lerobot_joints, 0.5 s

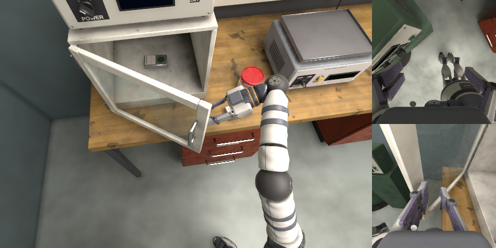R joints 163 9 -76 64 95 -114 -96, 451 -394 1213, 64 62 -45, 70 -72 0, 26. L joints 170 38 66 85 -44 -112 46, 339 220 1134, 0 0 -100, 0 -100 0, 120. Torso joints 404. Camera 355 -111 1807, 21 -36 -91, -86 -51 0
{"right_j1.pos": 162.7, "right_j2.pos": 9.4, "right_j3.pos": -75.6, "right_j4.pos": 64.4, "right_j5.pos": 95.0, "right_j6.pos": -114.0, "right_j7.pos": -95.5, "right_grip.pos": 22, "left_j1.pos": 169.6, "left_j2.pos": 38.2, "left_j3.pos": 66.3, "left_j4.pos": 85.2, "left_j5.pos": -44.3, "left_j6.pos": -111.7, "left_j7.pos": 45.7, "left_grip.pos": 100, "t1.pos": 404.4}

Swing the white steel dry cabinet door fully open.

{"right_j1.pos": 164.0, "right_j2.pos": -6.3, "right_j3.pos": -64.1, "right_j4.pos": 80.3, "right_j5.pos": 93.8, "right_j6.pos": -113.6, "right_j7.pos": -103.5, "right_grip.pos": 22, "left_j1.pos": 169.5, "left_j2.pos": 38.3, "left_j3.pos": 66.3, "left_j4.pos": 85.3, "left_j5.pos": -44.3, "left_j6.pos": -111.6, "left_j7.pos": 45.8, "left_grip.pos": 100, "t1.pos": 404.7}
